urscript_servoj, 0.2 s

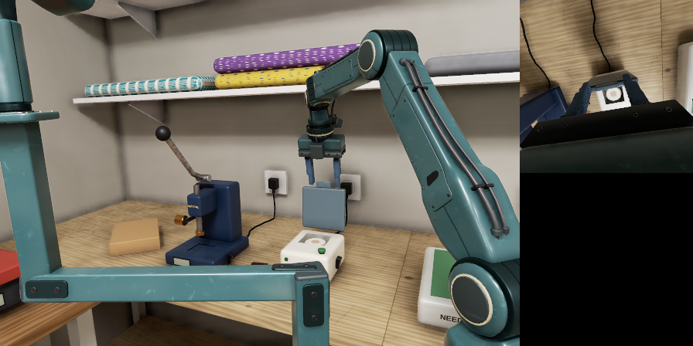R joints -10 34 73 19 63 25, 571 49 1071, 18 -12 -98, -54 -84 0, 58. Camera -358 304 1288, 98 -9 -20, -10 -99 -4
servoj([-0.1753, 0.5993, 1.2656, 0.3247, 1.0929, 0.4411])
rq_move(121)

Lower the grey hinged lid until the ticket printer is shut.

servoj([-0.1763, 0.5982, 1.2675, 0.3246, 1.0922, 0.4424])
rq_move(176)
